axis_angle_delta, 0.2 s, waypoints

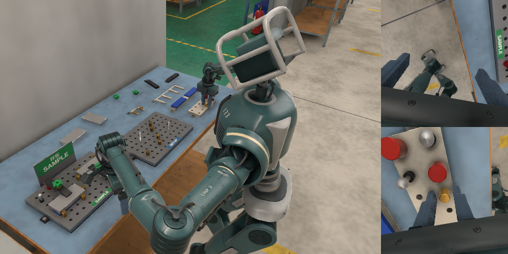R 326 -519 36, -1 0 -100, -98 22 1, 28. L 373 349 195, 0 0 -100, 72 -70 0, 110. Base. Camera -1 888 941, 23 -77 -60, -95 -31 5

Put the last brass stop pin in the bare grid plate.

right position: 0.0 0.0 0.0; gripper: 0.0
left position: 0.0 0.0 0.0; rotation: -0.46 0.50 -0.73 0.1
base: 0.0 0.0 0.0
